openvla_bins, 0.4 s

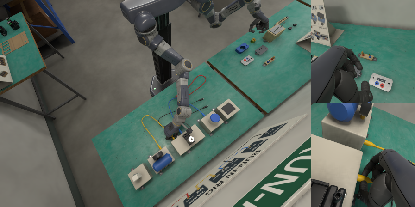R 116 232 945, 24 59 77, -89 45 -7, 1, tips 15 35 106, 18 57 109, 6 45 63, -10 43 56, -22 42 51. L 686 -480 953, 3 69 72, -97 -14 17, 14, tips 17 -26 107, 17 -67 108, 6 -43 74, -10 -40 66, -22 -39 59. Base. Camera 1004, -11 -38 -92

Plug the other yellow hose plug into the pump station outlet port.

132 132 125 129 131 137 0 128 128 128 128 128 128 128 128 128 128 128 128 128 128 128 128 128 128 128 128 128 37 128 128 128 128 128 128 128 128 128 128 128 128 128 128 128 128 128 128
